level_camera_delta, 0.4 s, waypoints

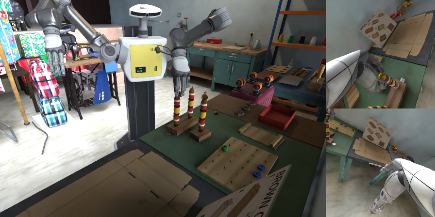R -445 227 836, 0 100 0, 35 0 -94, 104, tips 9 -10 133, 25 112 135, 7 113 135, -11 113 131. L 66 303 775, -1 100 1, -22 -1 98, 28, tips 15 -28 134, 26 -73 136, 6 -73 135, -11 -44 71. Base. Camera 1305, 1 44 90, 100 -1 0

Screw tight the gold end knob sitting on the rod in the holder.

R500500500500500500500t500500500 L501499499499488498500t500500500m500501500r500500500 B500500500
